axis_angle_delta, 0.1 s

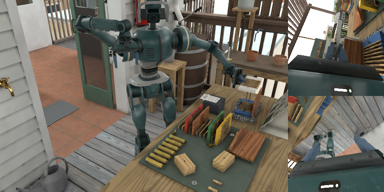R 351 -300 400, 0 0 -100, 0 -100 0, 110. L 486 427 200, 96 -28 0, 0 0 -100, 15. Base. Camera 1640 -691 920, -82 31 -47, 37 93 -3

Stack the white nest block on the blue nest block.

right position: 0.0 0.0 0.0
left position: 0.1 0.1 -0.6; rotation: 0.02 -0.04 1.00 0.5; gripper: 0.0
